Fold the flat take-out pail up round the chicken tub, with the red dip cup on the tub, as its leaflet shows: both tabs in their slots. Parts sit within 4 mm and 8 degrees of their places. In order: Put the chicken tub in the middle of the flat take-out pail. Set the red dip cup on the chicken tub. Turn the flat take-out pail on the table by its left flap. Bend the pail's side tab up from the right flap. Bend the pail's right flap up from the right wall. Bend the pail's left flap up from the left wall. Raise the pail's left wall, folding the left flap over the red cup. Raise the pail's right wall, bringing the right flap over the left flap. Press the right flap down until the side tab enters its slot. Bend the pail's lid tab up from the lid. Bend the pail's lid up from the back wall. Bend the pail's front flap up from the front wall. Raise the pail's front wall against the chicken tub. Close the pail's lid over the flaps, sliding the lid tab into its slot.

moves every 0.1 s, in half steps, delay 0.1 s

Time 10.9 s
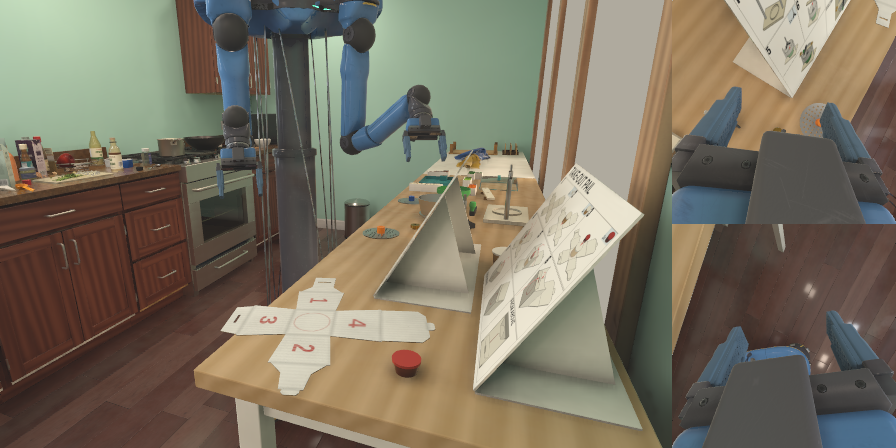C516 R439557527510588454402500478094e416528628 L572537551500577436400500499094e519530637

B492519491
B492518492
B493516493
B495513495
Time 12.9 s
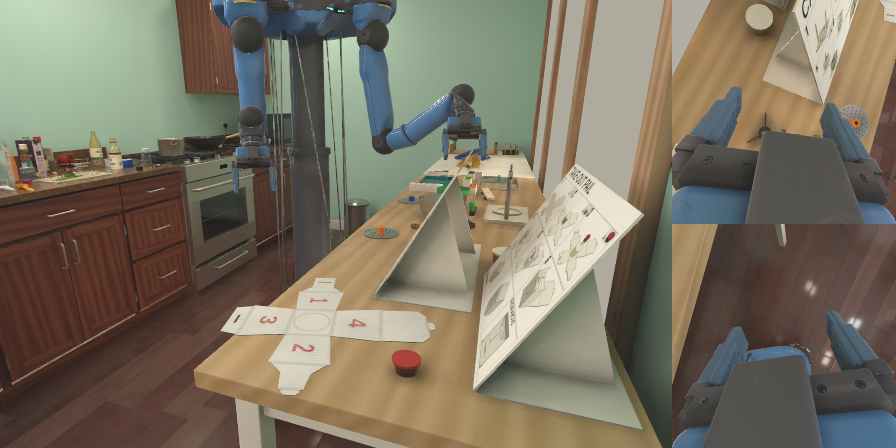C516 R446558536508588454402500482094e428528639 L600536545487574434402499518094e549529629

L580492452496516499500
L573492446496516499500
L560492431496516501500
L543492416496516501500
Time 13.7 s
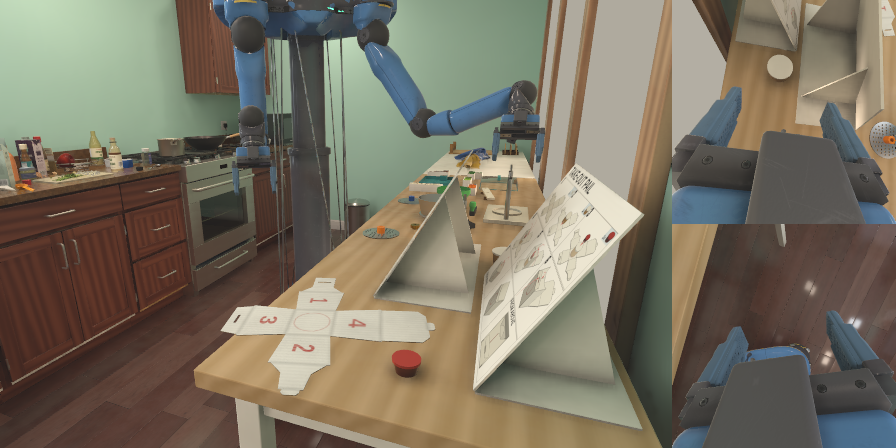C516 R446557536508588454402500482094e428528639 L621533513470570435409499541094e579513604

L460494405497506499500
L461496407497506499500
L463496407498504501500
L465496413498504501500
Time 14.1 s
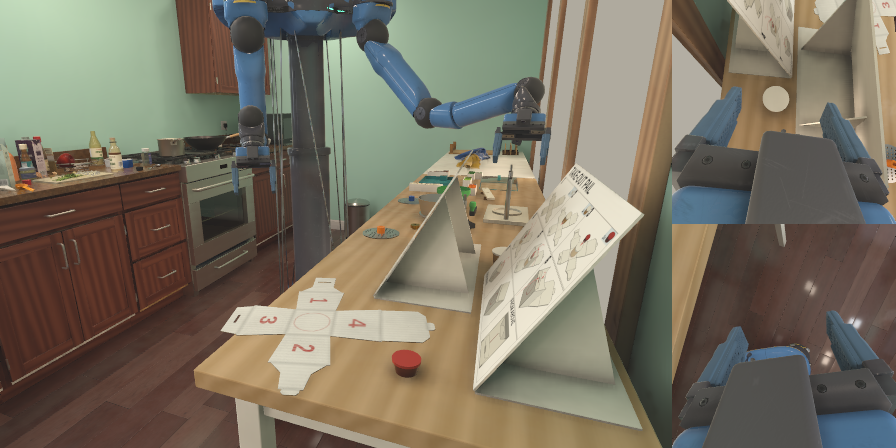C516 R446557536508588454402500482094e428528639 L613532492467569435411500545094e580504591

L477498446
hold
hold
hold
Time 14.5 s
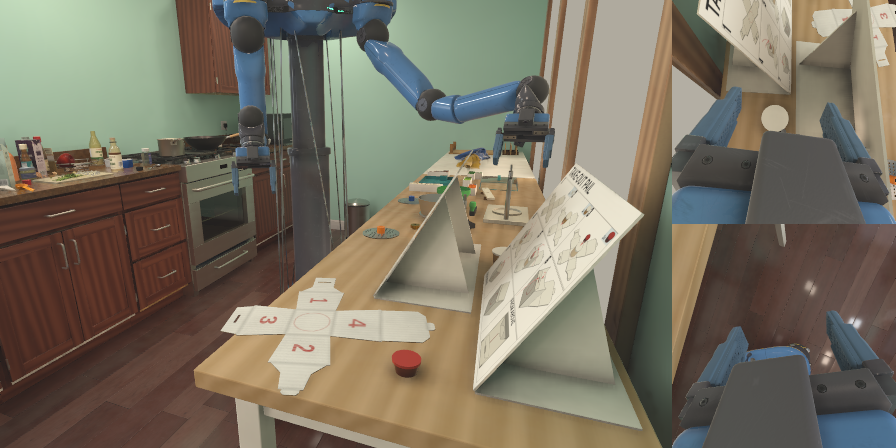C516 R446558536508588454402500482094e428528639 L609531482466568436412500547094e580498583

L498500501
hold
hold
L499502496
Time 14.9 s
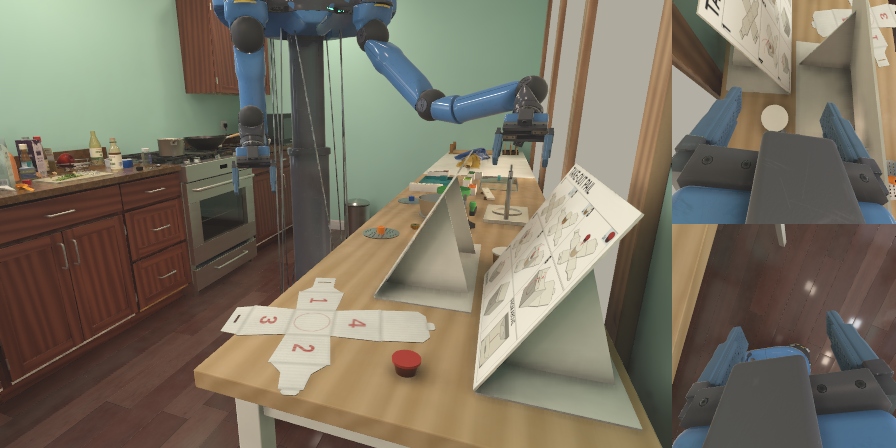C516 R446557536508588454402500482094e428528639 L609531483466568435412500547094e580498584

hold
hold
L499498503
hold
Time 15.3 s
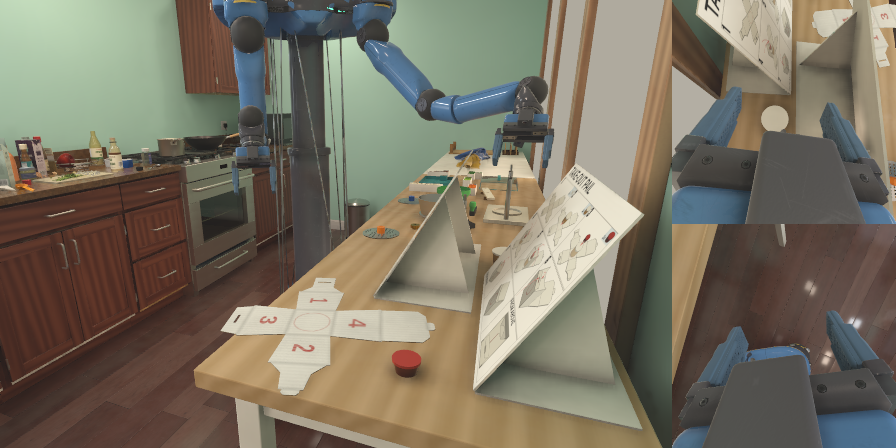C516 R446557536508588454402500482094e428528639 L609531482466568435412500547094e580498583

R500502500 L500502500
R500512500e500512500 L500512500e502510499
R500524500e500526500 L500524500e502524499
R500534500e500536500 L500534500e500536500
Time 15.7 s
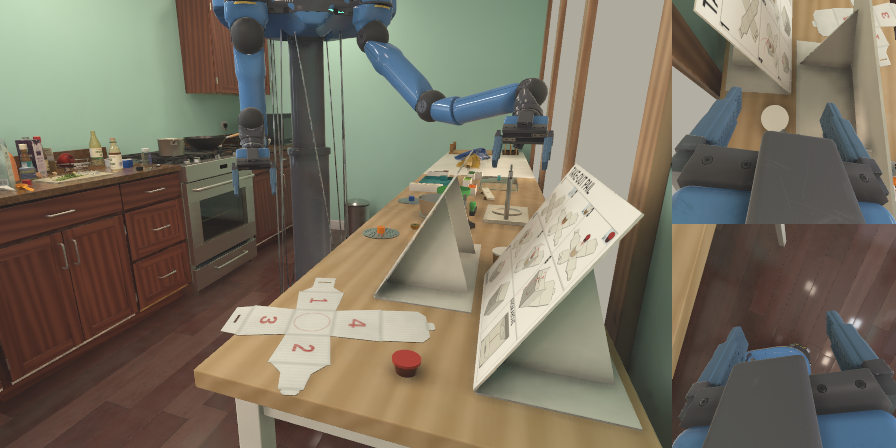C516 R446560536508588454402500482094e428529639 L609533482466568435412500547094e580499583

R500544500e501540502 L500542500e500538500
R500550500e499540504 L500550500e500540500
R500544500e501540502 L500546500e500540500
R500538500e500540500 L500538500e500540500
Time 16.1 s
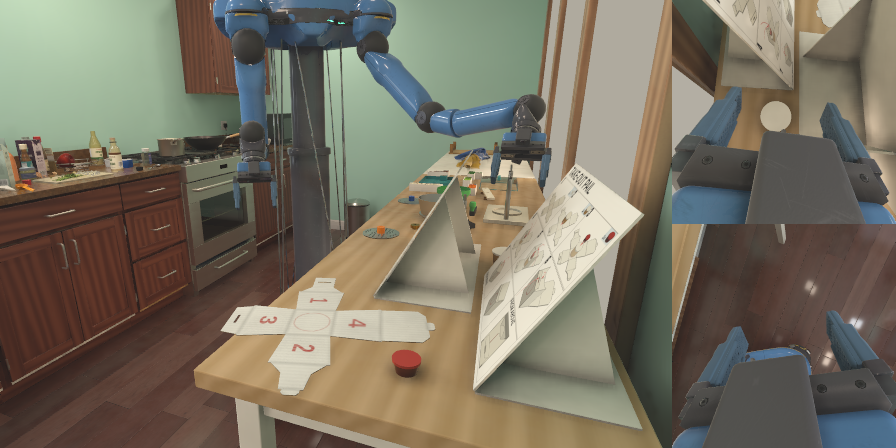C516 R446570536508588454402500482094e428537640 L609544482466568435412500547094e580508583

R500538500e500540500 L501536502e500540500
R499540503e500540500 L501540502e500540500
R499540503e501540502 L500540500e500540500
R500540500e500540500 L498538501e500540500
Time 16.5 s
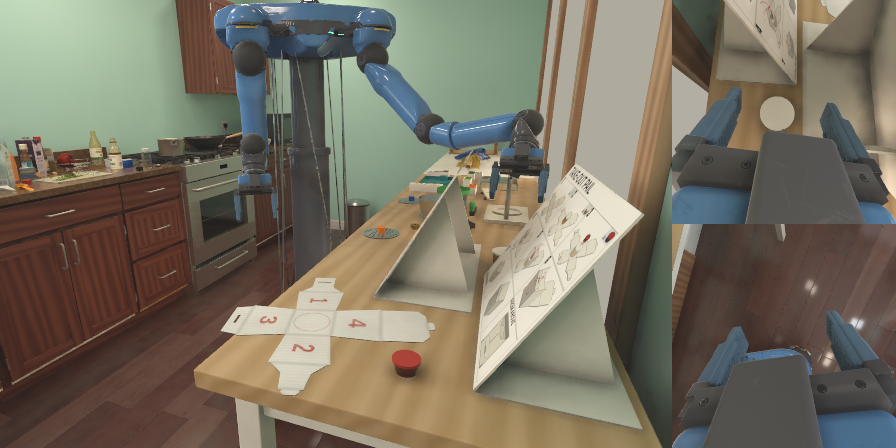C516 R446579536508588454402500482094e428546640 L609553482466568435412500547094e580517583

R500538500e500540500 L498538501e500538500
R500536500e500540500 L500538500e502538499
R500538500e500540500 L500538500e502538499
R500538500e500540500 L500538500e500538500
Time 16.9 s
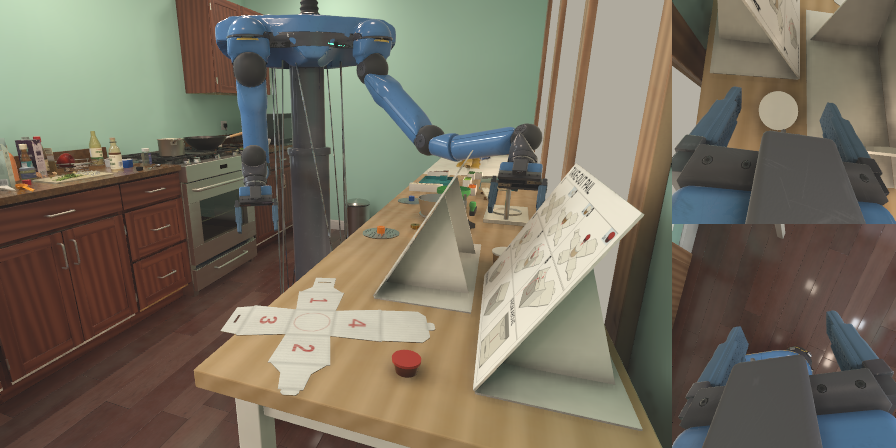C516 R446588536508588454402500482094e428555640 L609561482466568435412500547094e580525583

R500536500e500540500 L500536500e500538500
R500536500e500540500 L500536500e500538500
R500532500e501540497 L500530500e502538499
R500520500e501534496 L500520500e502532499
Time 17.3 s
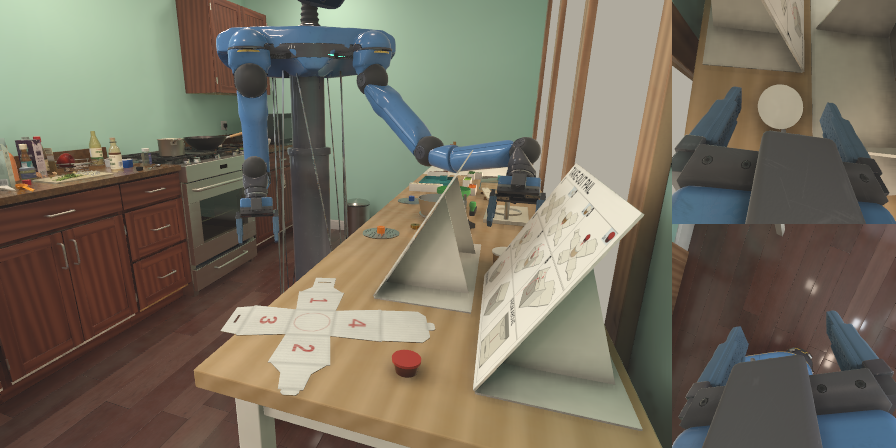C516 R446596536508588454402500482094e428564640 L609570482466568435412500547094e580534583

hold
hold
hold
L499502503
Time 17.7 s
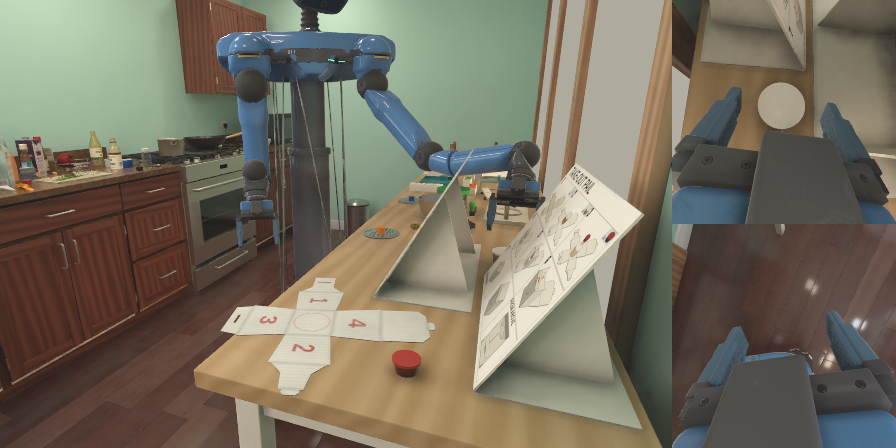C516 R446597536508588454402500482094e428568639 L609571482466568435412500547094e580538583

R500502500
L499506498
L493530490
L486554481
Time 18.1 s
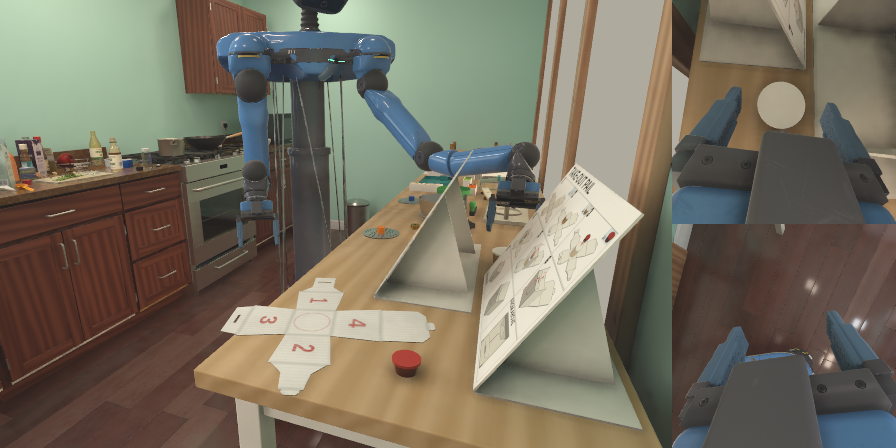C516 R446598536508588454402500482094e428568639 L608573482466568435412500547094e580538583

L487556479
L490546482
L491538486
L492530488
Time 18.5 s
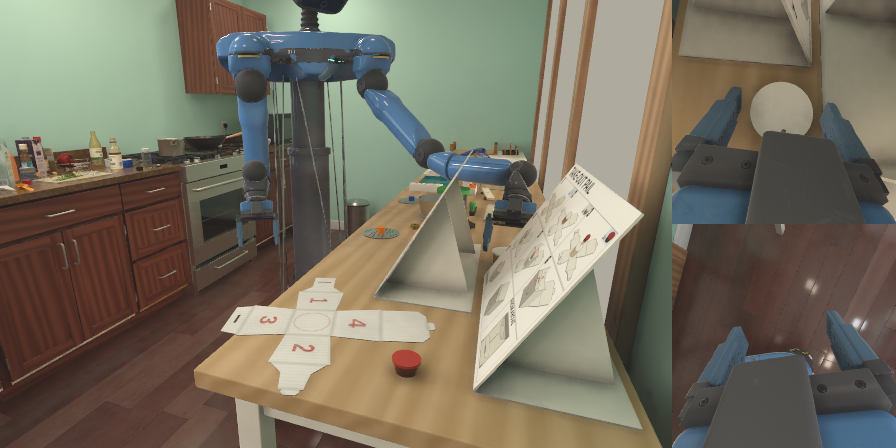C516 R446598536508588454402500482094e428568639 L606585477466568435412500547094e579536580

L496516493
hold
hold
L501500502500502500496
